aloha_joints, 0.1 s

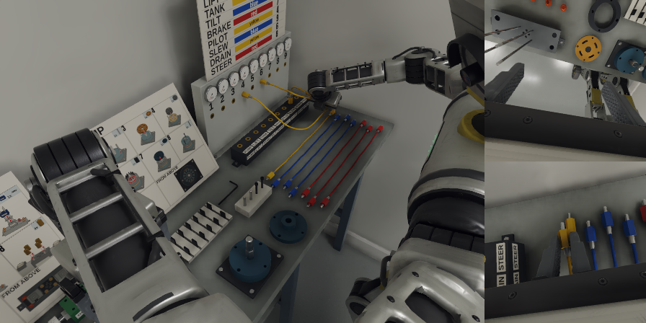R joints 62 57 -80 75 41 -87 -64, 477 -526 54, 2 -64 -77, -100 -1 -1, 15. L joints -16 118 21 100 117 -89 19, 386 406 317, 0 0 -100, 0 -100 0, 110. Torso joints 435. Base. Camera 117 502 735, 45 -60 -67, -82 -57 -4
[-0.277, 2.059, 0.374, 1.745, 2.042, -1.547, 0.328, 1.00, 1.075, 0.996, -1.403, 1.310, 0.716, -1.515, -1.124, 0.14, 0.435, 0.000, 0.000, 0.000]

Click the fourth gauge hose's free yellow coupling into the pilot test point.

[-0.276, 2.060, 0.375, 1.744, 2.043, -1.549, 0.328, 1.00, 1.068, 1.143, -1.413, 1.624, 0.754, -1.615, -0.973, 0.00, 0.434, 0.000, 0.000, 0.000]
